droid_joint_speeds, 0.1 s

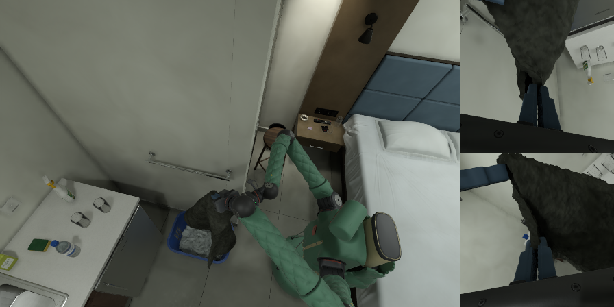R joints 125 31 -83 112 54 -51 114, 700 117 1351, 79 60 -11, 38 -62 -68, 5. L joints 165 26 -136 83 -36 54 173, 782 121 1445, 65 -36 -67, 61 77 18, 4. Torso joints 430. Camera 647 526 2362, 11 -58 -81, -97 -24 4

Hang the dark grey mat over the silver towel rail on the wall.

[0.00, 0.00, 0.00, 0.00, 0.00, 0.00, 0.00, 0.99, 0.00, 0.00, 0.00, 0.00, 0.00, 0.00, 0.00, 1.00, 0.000]
